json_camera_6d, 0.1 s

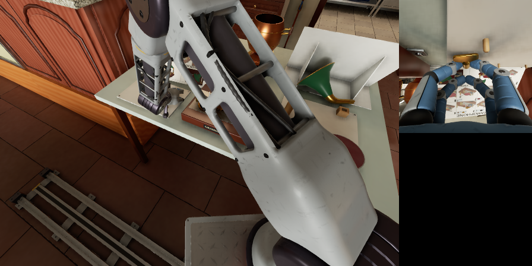R -112 -185 804, 16 -30 94, -98 -15 12, 11, tips 18 -12 147, 18 15 146, -18 6 146, -18 -7 145. Base. Head -3 53. Camera 554, 0 -61 -79
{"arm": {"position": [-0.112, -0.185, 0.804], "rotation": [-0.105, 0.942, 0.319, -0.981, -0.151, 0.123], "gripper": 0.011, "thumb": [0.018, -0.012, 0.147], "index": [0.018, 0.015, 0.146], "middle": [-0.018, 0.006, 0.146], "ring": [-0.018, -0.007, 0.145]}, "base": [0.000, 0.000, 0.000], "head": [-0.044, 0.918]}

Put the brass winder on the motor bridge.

{"arm": {"position": [-0.112, -0.197, 0.788], "rotation": [-0.109, 0.947, 0.302, -0.981, -0.151, 0.122], "gripper": 0.000, "thumb": [0.018, -0.007, 0.145], "index": [0.018, 0.007, 0.144], "middle": [-0.018, 0.001, 0.143], "ring": [-0.018, -0.002, 0.143]}, "base": [0.000, 0.000, 0.000], "head": [-0.044, 0.918]}
